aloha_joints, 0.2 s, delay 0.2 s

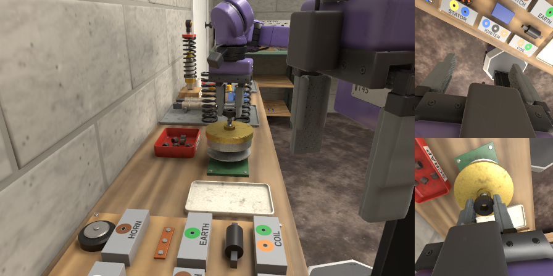R joints 93 49 99 119 -41 -122 -131, 417 -143 139, 0 0 -100, -90 43 0, 32. L joints 155 60 40 106 -23 -114 71, 451 329 241, 0 0 -100, 0 -100 0, 94. Torso joints 605. Base. Camera 592 517 352, -16 -91 -38, -98 18 -1
[2.709, 1.052, 0.699, 1.849, -0.409, -1.995, 1.235, 1.00, 1.620, 0.857, 1.721, 2.084, -0.715, -2.128, -2.292, 0.34, 0.605, 0.000, 0.000, 0.000]

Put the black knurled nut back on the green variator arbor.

[2.709, 1.051, 0.699, 1.849, -0.409, -1.995, 1.235, 1.00, 1.608, 0.859, 1.719, 2.086, -0.732, -2.119, -2.298, 0.00, 0.605, 0.000, 0.000, 0.000]
